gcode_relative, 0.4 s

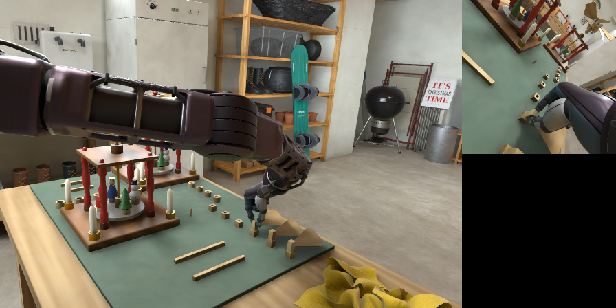R 538 -397 48, 9 -5 -99, 50 86 0, 1, tips 13 30 105, 14 49 106, 6 37 58, -8 34 51, -17 33 47. Base. Camera -209 -584 422, 91 32 -26, 34 -94 6

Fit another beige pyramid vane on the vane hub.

G91 G1 X-0.1 Y-0.2 Z6.0 A0.0 B0.0 C0.0 S0.2
M100 (middle) 0.0 0.1 -2.5
M100 (ring) -0.5 -0.1 -1.1
M100 (little) -0.3 0.0 -1.6
